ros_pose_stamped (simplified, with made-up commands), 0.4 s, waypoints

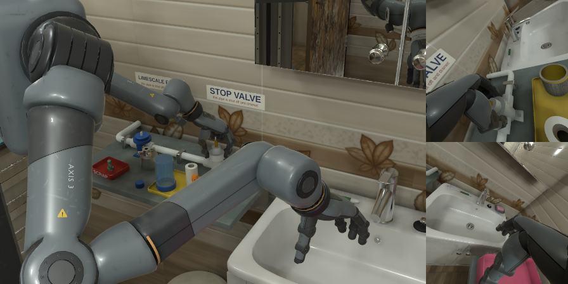R 390 -425 215, 0 1 -100, 100 0 0, 96, tips 17 -13 122, 29 106 123, 6 107 125, -18 107 121. L 567 183 66, 1 1 -100, -89 45 0, 38, tips 17 -20 123, 26 -74 125, 6 -74 125, -13 -41 60. Base. Camera -157 -917 819, 48 74 -48, 82 -56 -5
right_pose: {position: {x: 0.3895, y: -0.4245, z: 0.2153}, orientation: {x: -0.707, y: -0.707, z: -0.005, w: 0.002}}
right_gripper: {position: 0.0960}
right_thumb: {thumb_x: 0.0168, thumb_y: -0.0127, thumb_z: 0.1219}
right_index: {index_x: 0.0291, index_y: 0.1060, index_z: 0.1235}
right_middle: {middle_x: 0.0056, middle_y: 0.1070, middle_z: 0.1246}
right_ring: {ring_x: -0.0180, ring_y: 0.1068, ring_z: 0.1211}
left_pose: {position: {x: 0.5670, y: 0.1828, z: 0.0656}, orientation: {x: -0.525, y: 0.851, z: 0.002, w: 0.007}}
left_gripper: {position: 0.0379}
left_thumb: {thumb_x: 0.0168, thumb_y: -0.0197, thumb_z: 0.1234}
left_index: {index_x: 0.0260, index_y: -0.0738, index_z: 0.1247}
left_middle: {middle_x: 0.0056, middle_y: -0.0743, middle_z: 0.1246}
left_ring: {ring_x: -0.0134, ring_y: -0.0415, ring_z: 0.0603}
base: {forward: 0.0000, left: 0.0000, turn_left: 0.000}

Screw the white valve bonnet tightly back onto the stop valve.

right_pose: {position: {x: 0.3897, y: -0.4252, z: 0.2154}, orientation: {x: -0.707, y: -0.707, z: -0.005, w: 0.001}}
left_pose: {position: {x: 0.5678, y: 0.1821, z: 0.0652}, orientation: {x: -0.385, y: 0.923, z: 0.003, w: 0.004}}
left_gripper: {position: 0.0229}
left_thumb: {thumb_x: 0.0194, thumb_y: -0.0535, thumb_z: 0.1130}
left_index: {index_x: 0.0250, index_y: -0.0566, index_z: 0.1207}
left_middle: {middle_x: 0.0056, middle_y: -0.0554, middle_z: 0.1186}
left_ring: {ring_x: -0.0133, ring_y: -0.0419, ring_z: 0.0577}
